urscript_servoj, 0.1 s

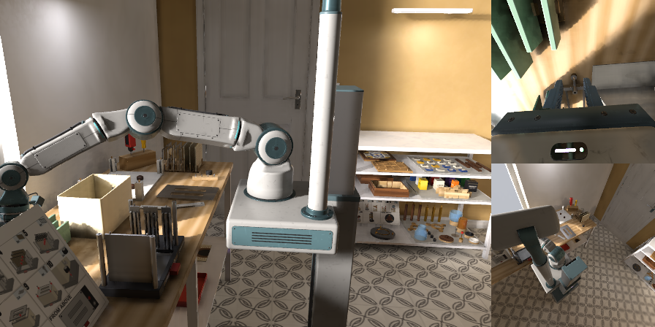R joints -16 72 26 47 -17 60 -59, 690 345 93, 0 19 -98, -100 -1 0, 36. Torso joints 552. Base. Camera 37 1153 623, 8 -95 -29, -100 -9 1
servoj([-0.2788, 1.2616, 0.4562, 0.8129, -0.2981, 1.0416, -1.0261])
rq_move(173)
set_torso([0.552])
set_base([0.000, 0.000, 0.0000])

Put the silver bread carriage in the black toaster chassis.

servoj([-0.2805, 1.2733, 0.4609, 0.8037, -0.2934, 1.0317, -1.0257])
set_base([0.000, 0.000, -0.0003])
